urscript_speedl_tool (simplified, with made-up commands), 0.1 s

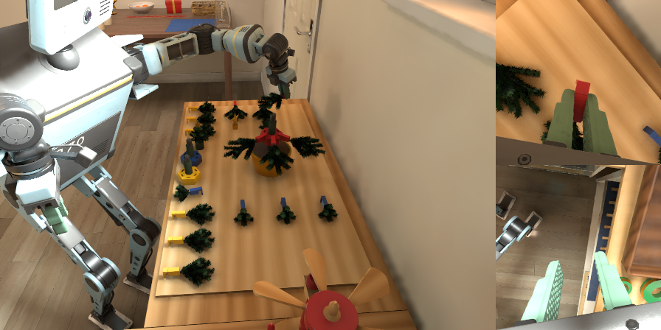R -348 453 425, 0 100 0, 41 0 -91, 34. L 146 557 1179, 25 94 22, 64 1 -77, 11. Base. Camera 700, 0 61 79, 100 0 0

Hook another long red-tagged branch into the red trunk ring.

right: speedl(in_tool([0.000, 0.000, 0.000, 0.00, 0.00, 0.00]), a=5)
right: rq_move(177)
left: speedl(in_tool([-0.130, 0.176, -0.121, -0.54, 0.00, 1.58]), a=5)
left: rq_move(255)
set_base([0.000, 0.000, 0.00])
